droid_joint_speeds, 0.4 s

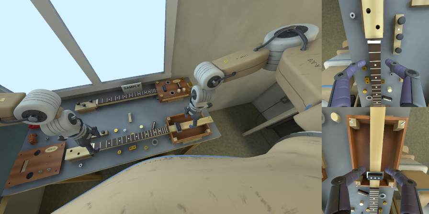R joints 89 33 -114 120 -68 -14 -5, 293 -231 103, 0 0 -100, -100 0 0, 46, tips 0 -32 146, 0 31 146. L joints 89 37 -115 120 -68 -14 -9, 295 251 102, 0 0 -100, 100 0 0, 47, tips 0 32 146, 0 -32 146. Torso joints 650. Base. Head -14 57. Camera 84 -17 646, 52 -13 -84, -25 -97 0

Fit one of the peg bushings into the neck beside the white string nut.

[0.00, -0.02, 0.00, -0.01, 0.00, 0.00, 0.01, 0.63, 0.000, 0.000, 0.000, 0.000, 0.000, 0.000, 0.00, 0.01, 0.00, -0.01, 0.01, 0.01, -0.02, 0.62, 0.000, 0.000, 0.000, 0.000, 0.000, 0.000, 0.000, 0.000, 0.000, 0.000, 0.00, 0.00]
